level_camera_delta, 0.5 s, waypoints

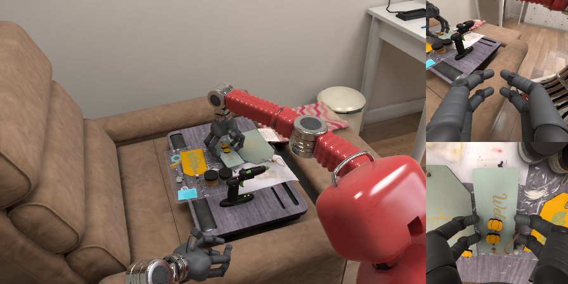R -19 894 1122, 0 100 -1, -91 0 -40, 55, tips 18 -36 135, 18 35 133, -18 35 133, -18 -36 134. L -37 799 604, 61 50 62, 71 0 -70, 9, tips 18 13 146, 18 -13 147, -18 -13 146, -18 13 146. Camera 990, -4 60 80, 100 7 0

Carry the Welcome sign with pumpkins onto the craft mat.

R498521500500500500485t500505500i500492498m500491498r500509498 L500500500500500500499t500500500i500500500m500500500r500500500
